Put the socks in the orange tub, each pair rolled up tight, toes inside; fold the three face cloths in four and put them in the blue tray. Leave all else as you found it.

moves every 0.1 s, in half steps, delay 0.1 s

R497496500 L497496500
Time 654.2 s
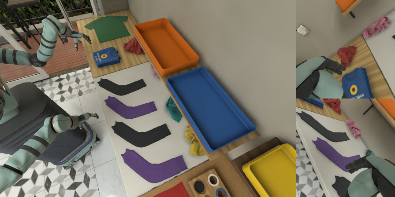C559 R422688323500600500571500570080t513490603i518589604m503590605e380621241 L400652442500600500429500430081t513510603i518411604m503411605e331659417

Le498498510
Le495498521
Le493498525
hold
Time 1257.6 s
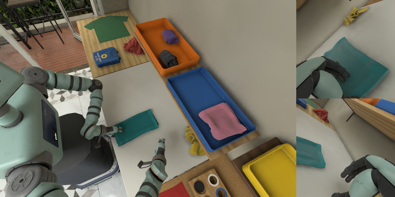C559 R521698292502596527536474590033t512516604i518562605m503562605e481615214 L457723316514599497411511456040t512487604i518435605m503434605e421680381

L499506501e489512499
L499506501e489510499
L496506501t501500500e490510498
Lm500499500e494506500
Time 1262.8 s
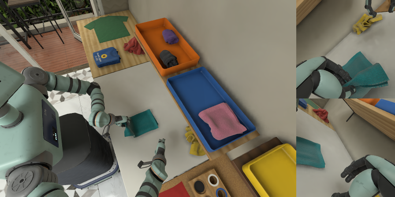C559 R521698292502596527536474590033t512516604i518562605m503562605e481615214 L473701325511599496412508454005t515468603i518450605m503450604e417685379

L511484509i499513495
L501492504499500501500
hold
hold
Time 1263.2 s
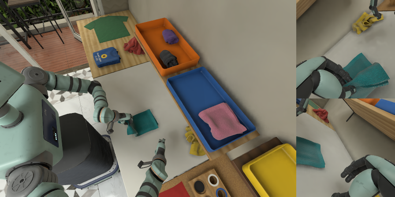C559 R521698292502596527536474590033t512516604i518562605m503562605e481615214 L476698326507600493411503454005t515468603i518450605m503451604e419683380

L497496500
L501496501
L511496509497500506500
L522496515495500510500
L527494518494500511500
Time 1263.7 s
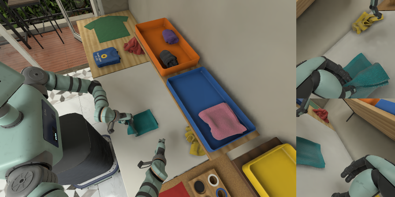C559 R521698292502596527536474590033t512516604i518562605m503562605e481615214 L478698327505600492411501454005t515468603i519450605m503451604e420682380

L529494520494500511500
L529494520494500511500
L527496518492500512500
L527500518492500512500
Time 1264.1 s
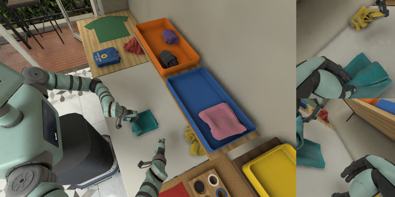C559 R521698292502596527536474590033t512516604i518562605m503562605e481615214 L484697331496599488412491454005t515468603i519451605m503451604e423678381

L530506518494500511500
L529508517494500511500
L527508518494500511500
L527508518494500511500
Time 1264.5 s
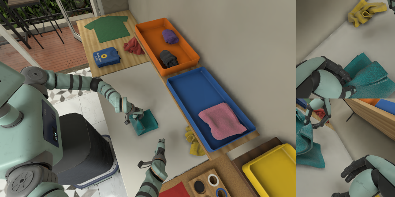C559 R521698292502596527536474590033t512516604i518562605m503562605e481615214 L491699334486598483413480455005t515468603i518451605m503451604e425675381

L527508518494500511500
L525514515495500510500
L523518514494500508500
L522520515494500508500
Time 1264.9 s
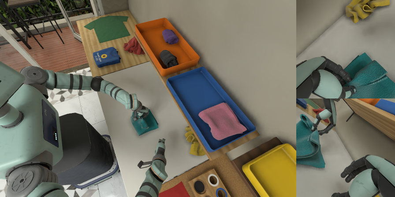C559 R521698292502596527536474590033t512516604i518562605m503562605e481615214 L497702337477595479415470456005t515468603i518451605m503451604e428672380

L522522515494502511500
L522522515494502511500
L521520514494502508500
L516522512495500507500
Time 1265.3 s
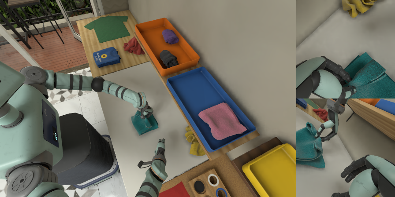C559 R521698292502596527536474590033t512516604i518562605m503562605e481615214 L503708340469592475418461459005t515468603i519451605m503451604e431669377

L514524509495500507500
L511526509495500507500
L510524508497500506500
L505522506497500506500
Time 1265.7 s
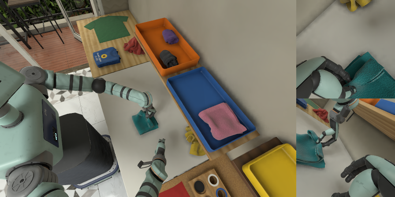C559 R521698292502596527536474590033t512516604i518562605m503562605e481615214 L506714342463589472420454461004t515468603i518451605m503451604e433667373

L503520506498500504500
L504518504498500504500
L503516506t500482492
L500510503
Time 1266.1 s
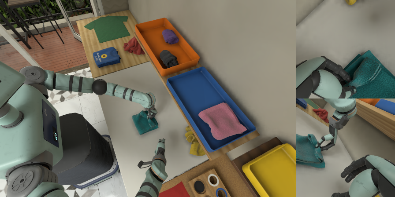C559 R521698292502596527536474590033t512516604i518562605m503562605e481615214 L508719343459586470422450461004t515468603i518451605m503451604e436664368

hold
hold
hold
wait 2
L493496501
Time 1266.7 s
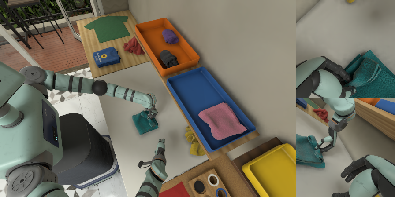C559 R521698292502596527536474590033t512516604i518562605m503562605e481615214 L509721344459586470422450461004t515468603i519451605m503451604e436664367

hold
L493496501499500501500
hold
hold
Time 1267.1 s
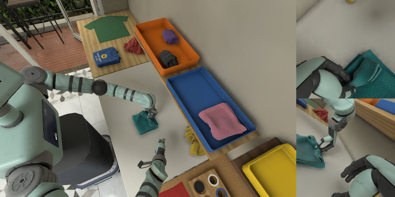C559 R521698292502596527536474590033t512516604i518562605m503562605e481615214 L508720344459586470423450462004t515468603i519451605m503451604e436664368

L497494500500500497500
L499494501503500494500t500487495i499508497m500503499
L499494501503500494500t498498499i499501499m500499500
L497494500503500494500t498505501i499496501m500496501
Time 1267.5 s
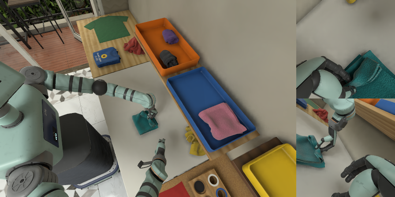C559 R521698292502596527536474590033t512516604i518562605m503562605e481615214 L509720344460587471422451461005t515468603i518451605m503451604e435665368

L497494500503500494500t498508501i499494501m500494501
L499494501503500494500t498506501
L499494501502500493500t499507500i500495500m500495500
L499494501502500493500t499503500i500498500m500498500
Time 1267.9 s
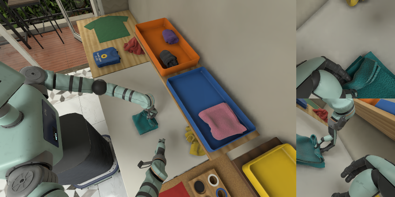C559 R521698292502596527536474590033t512516604i518562605m503562605e481615214 L509720344464589473420455460017t513475604i517446606m503446605e434666370

L503494503503500494500t500502500m500498500
L508496506505500493500i500499500
L510496508503500492500
L510496508503500492500
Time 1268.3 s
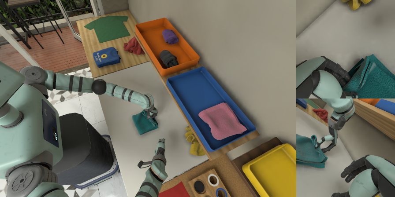C559 R521698292502596527536474590033t512516604i518562605m503562605e481615214 L511719344469592475418461459023t512479604i517443606m503443605e434666370

L511496509503500492500
L511496506503500492500t500501500m500499500
L511494509505500490500
L511492509505500490500i500499500
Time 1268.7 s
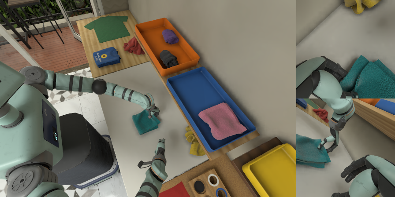C559 R521698292502596527536474590033t512516604i518562605m503562605e481615214 L514719346474594477416467458024t512479605i517442606m503443605e434666370

L511492509505500490500
L511494509505500490500
L511494509506500489500
L511490509506500489500t500501500i500499500m500499500
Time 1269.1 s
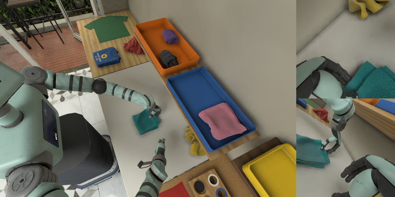C559 R521698292502596527536474590033t512516604i518562605m503562605e481615214 L518719348481596481413474457025t512479604i518442606m503442605e434665371

L508482509505500487500
L507472507506500486500t500502500
L507468507506500486500
L507470507506500486500
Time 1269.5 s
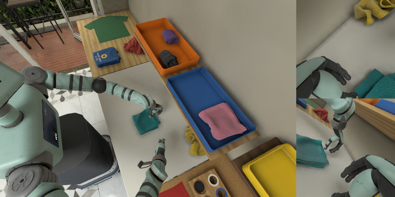C559 R521698292502596527536474590033t512516604i518562605m503562605e481615214 L521716350490598485411484456027t512480604i518441606m503441605e434666373

L503482506
L499492501
hold
hold
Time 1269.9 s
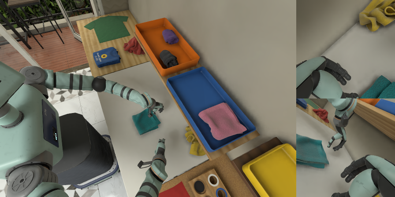C559 R521698292502596527536474590033t512516604i518562605m503562605e481615214 L522712351496599488411491456028t512481604i518441606m503441605e433666375

R488498508500504500500t500499500i500501500m501501500 L481484518503510494500i500499500m500499500
R479500516500510500500t500498500i500502500m501502500 L464472535503518489500e466514569
R476502519500514500500 L458468543505522487500e460512577
R476500519500514500500i500502500 L458466543503524489500
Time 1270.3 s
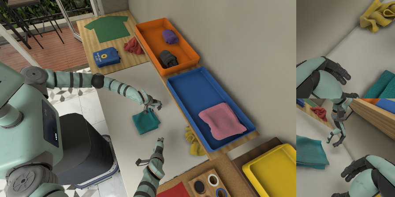C559 R519699294503596527541474588035t512515604i518563605m504563605e480616213 L518708355500600490407497464029t512481604i518440606m503440605e430667382

R477502516500512500500 L460468542503524489500
R478502517500512497500t500498500m500501500 L461468541503522489500
R472506528500516500500i500501500 L457478536502524490500
R464510541500520500500i500502500m500502500 L452488536500526492500
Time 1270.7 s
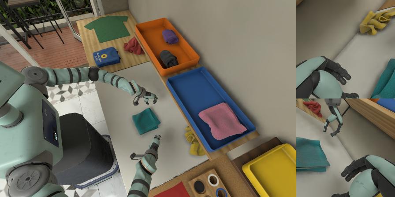C559 R515700299506596526549474583038t512514604i518565605m504564605e479623209 L510702364508599493402506481029t512481604i518440606m503440605e420669397

R461510546500522500500 L450492537499526493500
R461510546500522500500t500498500i500502500m500502500 L452492536499524493500
R461510546500522500500e517544536 L452492533498524491500
R461512546499522499500i500502500m500502500e518542543 L450492535498526491500
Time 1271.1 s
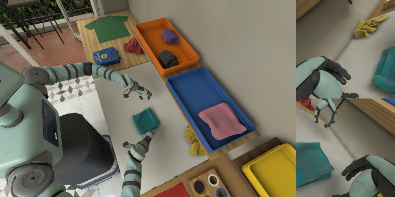C559 R507703308509596525563475574042t512512604i518567605m504567605e481635212 L500701372513599491401513500029t512481604i518440606m503440605e407670409

R461512546499520499500t501499500i500501500e516546550 L452492536499526490500
R463512545500520500500t501498500i500502500m500502500e513548553 L453492535499524490500
R461512544500522500500i500501500e512550557 L452492533499524493500
R461512544499522499500t500498500i500502500m500502500e508550563 L452492533499526493500
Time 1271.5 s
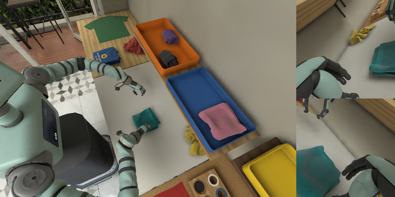C559 R499706319513597523574476563045t513511604i518568605m504568605e485644222 L490699380518598487404520518029t512481604i518440606m503440605e394668418

R463512545499522499500e503550568 L452492533498526491500
R463512545500522500500t500498500i500502500e498550569 L456492532499522493500
R461512546500520500500e492552572 L472494517500514494500
R464512541499520499500e488548567 L490496504
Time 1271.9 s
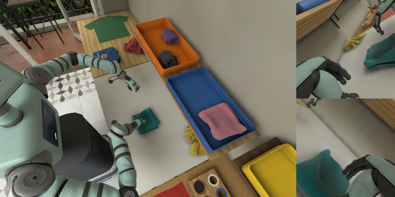C559 R491710329516597520583476550048t513509604i518570605m504570605e486655236 L481698387521596483410526534029t512481604i518440606m503440605e382663424

R478504523 L499498499
R493500507500504500500
hold
hold
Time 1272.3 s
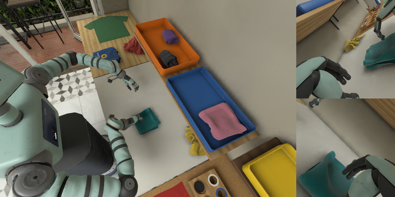C559 R487711334517597518587476543049t513508604i518571605m504570605e484662245 L480698387521596483410526535029t512481604i518440606m503440605e380663425

hold
hold
R500498497 L500498497
L502498496
hold
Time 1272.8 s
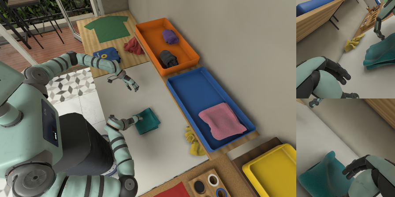C559 R487711334517597518587476543049t513508604i518571605m504570605e484662245 L481699387521596483410526535029t512481604i518440606m503440605e381663424

hold
hold
R499510496503502497500
R499522496503502494500
R497526497503502494500
